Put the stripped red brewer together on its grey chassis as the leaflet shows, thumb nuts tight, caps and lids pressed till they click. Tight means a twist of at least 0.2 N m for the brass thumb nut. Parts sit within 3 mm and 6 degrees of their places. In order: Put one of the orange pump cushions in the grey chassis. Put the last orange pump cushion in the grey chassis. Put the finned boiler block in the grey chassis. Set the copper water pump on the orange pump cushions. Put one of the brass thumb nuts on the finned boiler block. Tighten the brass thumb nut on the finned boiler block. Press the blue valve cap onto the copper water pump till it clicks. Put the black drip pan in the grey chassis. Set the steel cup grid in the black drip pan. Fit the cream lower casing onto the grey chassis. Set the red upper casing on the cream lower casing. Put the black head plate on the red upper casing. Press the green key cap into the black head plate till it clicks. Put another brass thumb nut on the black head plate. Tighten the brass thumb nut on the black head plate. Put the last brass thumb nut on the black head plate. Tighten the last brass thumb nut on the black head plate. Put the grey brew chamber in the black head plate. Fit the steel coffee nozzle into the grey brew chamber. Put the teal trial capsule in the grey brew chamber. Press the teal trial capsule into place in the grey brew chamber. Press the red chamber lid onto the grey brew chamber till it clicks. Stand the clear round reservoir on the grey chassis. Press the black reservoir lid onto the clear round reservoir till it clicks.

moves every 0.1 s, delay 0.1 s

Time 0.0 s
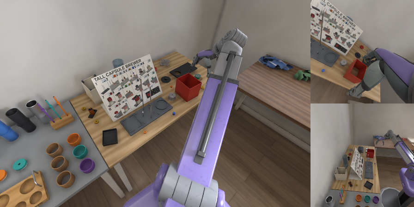C549 R562623414500600500446500584093t515490622i521603619m504605623r487605619l472601598e570582372

hold
R499497500
R500491500e500491500
R500483499e500483500
R500476499e500477500
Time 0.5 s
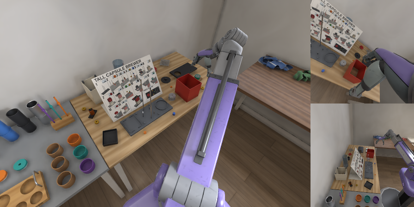C549 R562623414500600500446500584093t515490622i521603619m504605623r487605619l472601598e570582372

R499472500e500473500
R499473500e499474501
R500476499e500477500
R500479499e500480500
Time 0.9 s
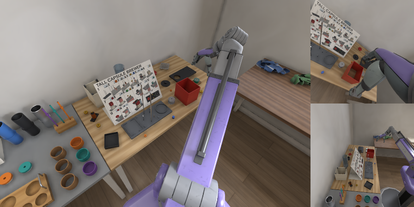C549 R562621414500600500446500584093t515490622i521603619m504605623r487605619l472601598e570580372

R500482500e500482500
R499484500e500484500
R500490500e500489500
hold
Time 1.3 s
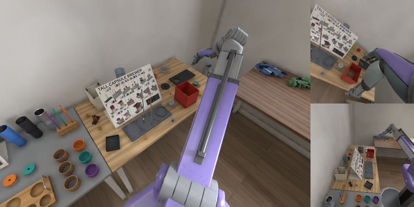C549 R562622414500600500446500584093t515490622i521603619m504605623r487605619l472601598e570582372

hold
hold
hold
R499500499
R499507499503502499500
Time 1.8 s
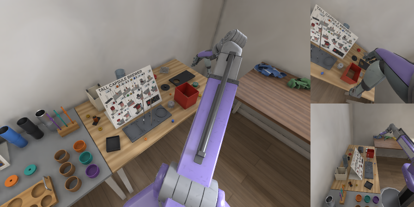C549 R562624414500600500446500584093t515490622i521603619m504605623r487605619l472601598e570583372

R499516499506503498500
R499529499
R500541499
R500548500498499501500
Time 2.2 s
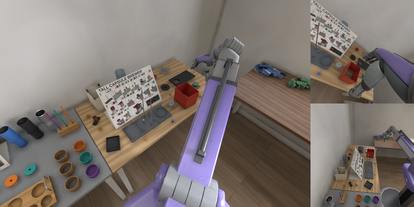C549 R562631414502600505448497585093t515490622i521603619m504605623r487605619l472602598e569590368

R500551500496498501500
R500553500496498501500
R500554500
R500553500
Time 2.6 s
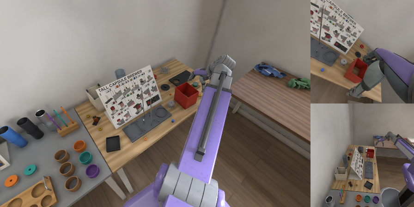C549 R562656414500600500446500584093t515490622i521603619m504605623r487605619l472602598e570612370

R500552500
R499547499
R499539499
R500523499
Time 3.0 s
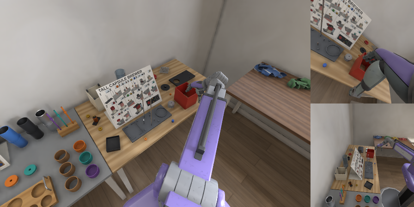C549 R562676414500600500446500584093t515490622i521603619m504605623r487605619l472602598e570625370

R500508500
hold
hold
hold
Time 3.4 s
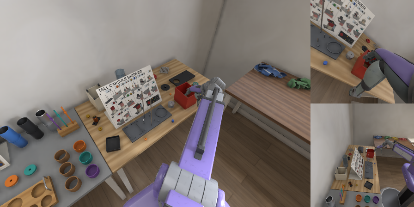C549 R562682414500600500446500584093t515490622i521603619m504605623r487605619l472602598e570630370

hold
hold
R499499499
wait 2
R500499500
hold
Rm500499500
Ri498500500m500488501r500493502l500499501
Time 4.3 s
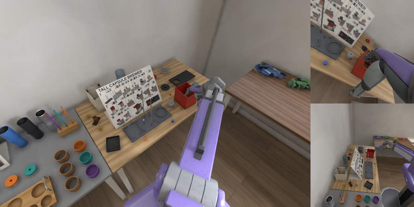C549 R562682414500600500446500584093t515490622i521603619m504605623r487605619l472602598e570630370

Ri496500500m500458493r500469502l501484506
Ri495500500m501445481r502440484l505455503
Rm502451469r503438461l508440484
Rr501461458l508453470
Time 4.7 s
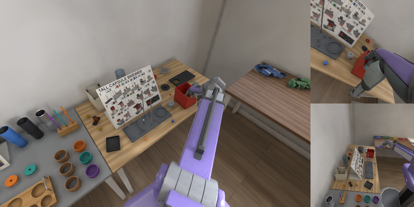C549 R562682414500600500446500584071t515490622i516603619m505548605r489545605l477556601e570630370

Rm501490486r501487474l505477474
Rm501496493r501498494l502493484
Rm500498494r501499498l502498496
Rr501500498l502499497 B500498500
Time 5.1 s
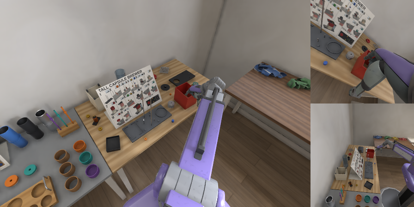C549 R562682414500600500446500584065t515490622i516603619m506537589r491532581l480533574e570630370

Rr500500498l502499497 B500490500
Rr500500498 B501480500
B502469500
B502460500
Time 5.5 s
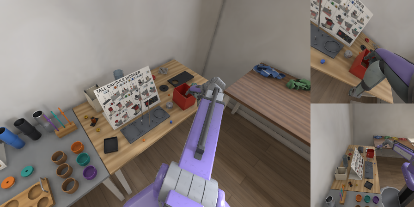C549 R562681414500600500446500584065t515490622i516603619m506537587r491532578l481532571e570630371

B502451500
B502445500
B502438500
B503433500
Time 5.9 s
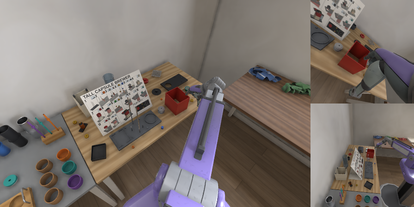C549 R562681414500600500446500584065t515490622i516603619m506537587r491532578l481532571e567630368

B503432500
R500500500 B503431500
B502433500
B502435500
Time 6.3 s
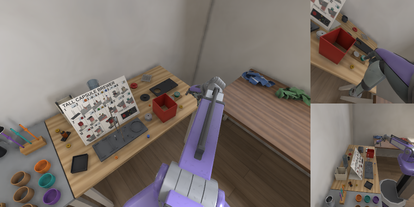C549 R562682414500600500446500584065t515490622i516603619m506537587r491532578l481532571e570630370

B503441500
B503448500
B502455500
B501464500
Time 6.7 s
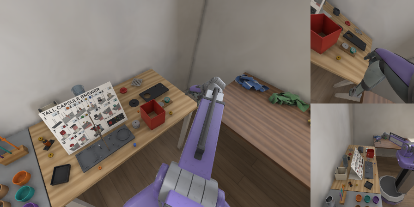C549 R562682414500600500446500584065t515490622i516603619m506537587r491532578l481532571e569630370

B501475500
B501485500
hold
hold
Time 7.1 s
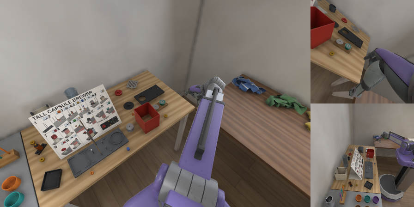C549 R562682414500600500446500584065t515490622i516603619m506537587r491532578l481532571e569630369

hold
hold
R487498505500494501500t500501500i500499500
R473497509499487501500t500505500i500496501
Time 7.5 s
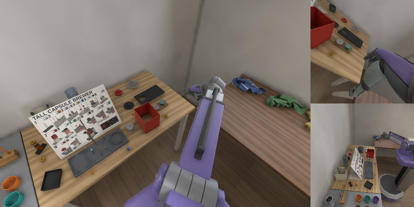C549 R560681415499600500443499582065t515490622i516603619m506537587r491532578l481532571e569630371

R464498511499483501500t500508500i499493502
R460499511499481502500t500510500i499492503
R455500510501481501500t500510499i499491502
R452500509504481499500t500510494i500491497
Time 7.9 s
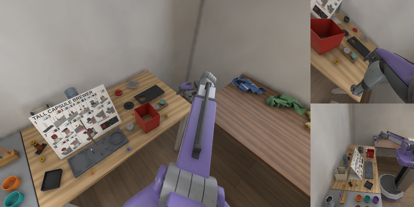C549 R543681420499600499424500565049t515501622i515594621m506537587r491532578l481532571e560630381

R450499506505481499500t500511488i500491492
R450499504505481499500t501510487i501491486
R451500502505481498500t501510490i501491487
R453500500505481498500t501505495i501496493
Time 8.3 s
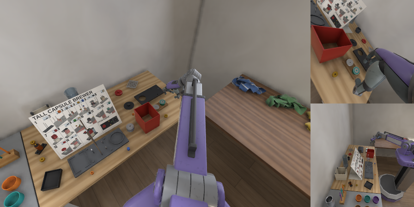C549 R525681422501600505410498544031t516514609i515582611m506537587r491532578l481532571e548630385

R455499498505481498500t501505497i501496496
R457499497504481497500t500503499i500498499
R460500497504482497500t500510498i501490497m501498497r500499497l501500497
R462501496503481497500t500501500i500499500m501500500r500499500l501501500
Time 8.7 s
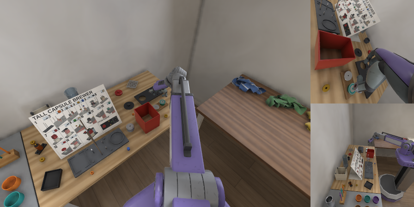C549 R504681422503599513401502514019t517522605i517576605m506536586r491531577l481532570e529629390

R464501495502481497500t500498500i500501500r500500501
R467502496502481496500i500503501m500501501
R469504496501481496500
R472504496500481496500
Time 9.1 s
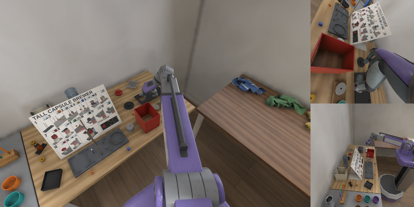C549 R489683420505598517401508485021t516520605i517576605m507537587r491531579l482533571e515629394

R474504496499481496500
R475504497498482496500
R476506497497482495500
R478507497496481495500
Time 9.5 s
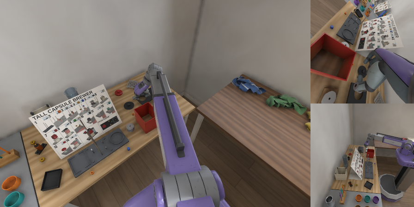C549 R480685419507598517409513462021t516520605i517576605m507537587r491531579l482533571e506630399

R481508498495482496500
R483510499493483496500
R484515500491483495500
R486518500490484495500
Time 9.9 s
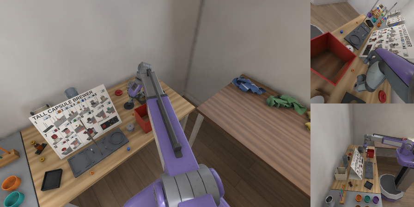C549 R470690418511599509426514435021t516520605i517576605m507537587r491531579l482533571e490635410

R489521501488486495500
R489523501487487495500
R490526501487487496500
R490528500488487496500
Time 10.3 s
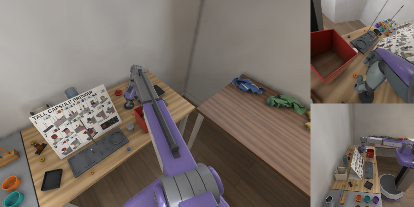C549 R466699418517599496440507421021t516520605i517576605m507537587r491531579l482533571e481643419

R490535500492489497500
R489541500496491498500
R492537499498494499500
R497527499500497500500
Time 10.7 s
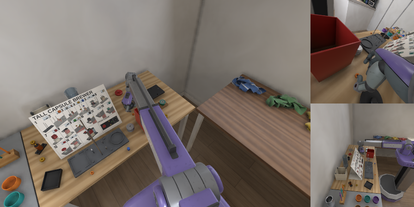C549 R462716418522597488453500412021t516520605i517576605m507537587r491531579l482533571e469663427

R499514499
hold
R501499500500500500500
hold
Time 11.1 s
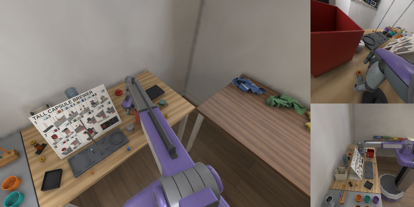C549 R461720418522597489454500411021t516520605i517576605m507537587r491531579l482533571e468666427

R501500499t500501499i500498500
R500508499t500504499i500495500
R500516499500499500500t501504499i500495500
R500518499t501504499i501495500
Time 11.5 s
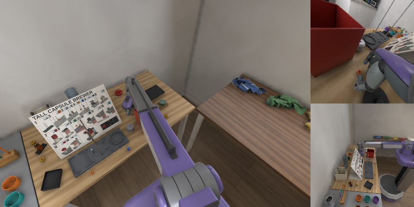C549 R461724418522597489455500411016t517523605i517572605m507537587r491531579l482533571e468669427

R501514499t500502499i500497499r500500499l501500499
R501509499t501509497i502491496m500498497r500499496l501499497
R501505499t500501500i500499500m499500500r500500499l501500500
Rt500502500i500497500
